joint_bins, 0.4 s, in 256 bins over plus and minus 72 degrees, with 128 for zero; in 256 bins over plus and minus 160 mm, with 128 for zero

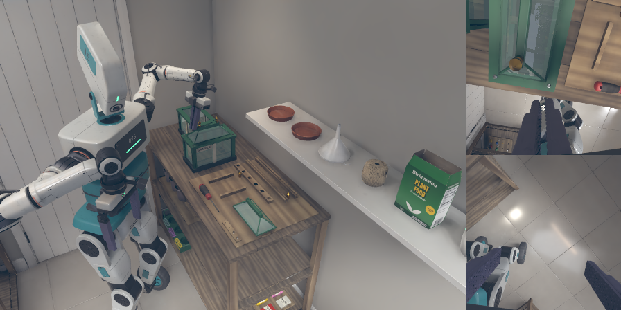R joints 159 73 -130 119 -62 105 -137, 320 -349 342, 0 0 -100, 0 -100 0, 128. L joints 67 115 -54 125 -61 103 81, 200 432 263, -16 -18 -97, 91 -42 -7, 8. Torso joints 395. Base. Camera 888 -999 1159, -26 79 -56, 95 32 0

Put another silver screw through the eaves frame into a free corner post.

128 128 128 128 128 128 128 255 132 156 108 115 119 121 102 1 128 128 128 128
